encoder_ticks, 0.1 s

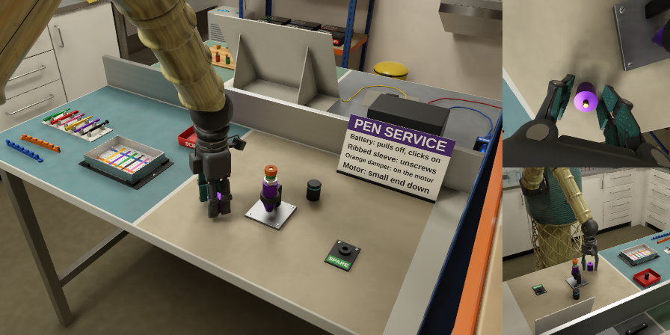R joints 133 3 11 97 -15 -38 51, 779 -146 28, -1 1 -100, -55 -84 0, 50. Torso joints 604. Base. Camera 193 -623 632, 69 45 -56, 55 -84 1
3561,2077,2170,3156,1880,1617,2624,50,604,0,0,2048

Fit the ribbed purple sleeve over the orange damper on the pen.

3562,2077,2170,3157,1880,1617,2624,26,604,0,0,2048
